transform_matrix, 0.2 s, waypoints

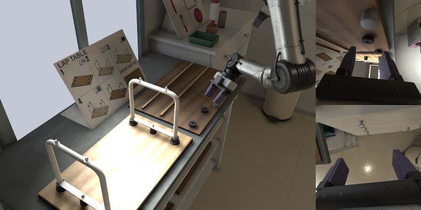R 201 -377 220, 42 6 -91, 14 -99 0, 94. L 142 261 80, 27 54 -80, -89 46 0, 50. Base. Camera -226 1188 760, 46 -65 -60, -81 -58 1
right matrix: 0.896 0.144 0.420 0.201 0.129 -0.990 0.063 -0.377 0.425 -0.002 -0.905 0.220; gripper: 0.094
left matrix: -0.365 -0.890 0.273 0.142 -0.708 0.456 0.539 0.261 -0.604 0.004 -0.797 0.080; gripper: 0.050
base: 0.000 0.000 0.000

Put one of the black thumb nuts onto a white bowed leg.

right matrix: 0.896 0.144 0.420 0.201 0.130 -0.990 0.061 -0.378 0.425 0.000 -0.905 0.220
left matrix: -0.334 -0.909 0.249 0.148 -0.723 0.417 0.551 0.270 -0.604 0.004 -0.797 0.076
